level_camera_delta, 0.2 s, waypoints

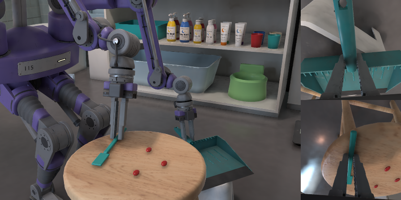R -94 376 728, -9 94 -33, 96 0 -28, 10. L 146 619 1118, 10 97 -23, 91 0 42, 23. Camera 892, -1 36 93, 100 2 0

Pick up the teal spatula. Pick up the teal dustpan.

R500492500500500500490 L500489499500500500477
